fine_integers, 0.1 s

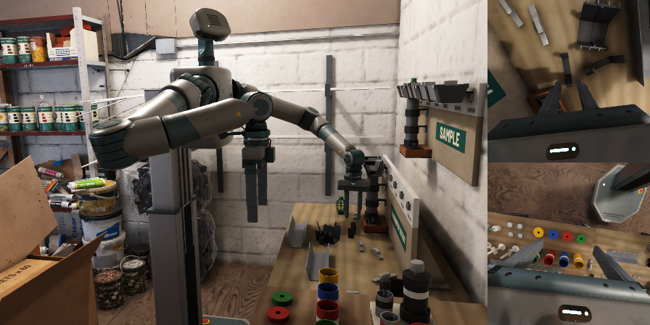R 338 -511 342, 0 0 -100, 0 100 0, 128. L 614 252 82, 0 0 -100, -98 20 0, 40. Base. Camera 522 -1449 640, -22 96 -18, 98 22 -3
33828,-51098,34198,7,-31397,-27,12800,61433,25163,8215,-19871,24315,59,3961,0,0,0

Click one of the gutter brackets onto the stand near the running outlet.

33851,-51112,34182,7,-31403,-2,12800,61402,25153,8039,-19878,24304,56,3961,2,-1,2
